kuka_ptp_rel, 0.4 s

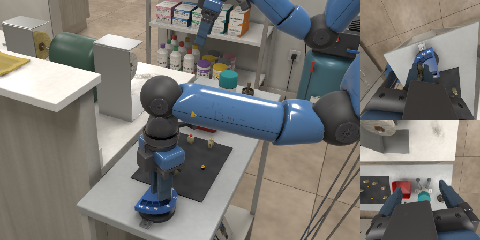R joints 1 18 109 0 -113 -1, 558 -223 232, 25 0 -97, 0 -100 0, 94. L joints 11 17 84 0 -101 39, 532 305 80, 0 0 -100, 77 -63 0, 16. Torso joints 833. Base. Camera 364 870 632, 19 -82 -54, -97 -25 4

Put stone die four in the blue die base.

R: PTP_REL {A1 0.05, A2 0.01, A3 -0.04, A4 0.03, A5 0.02, A6 -0.03}
L: PTP_REL {A1 -0.05, A2 -0.09, A3 -1.48, A4 0.00, A5 1.48, A6 0.29}
L: GRIP(9.7)
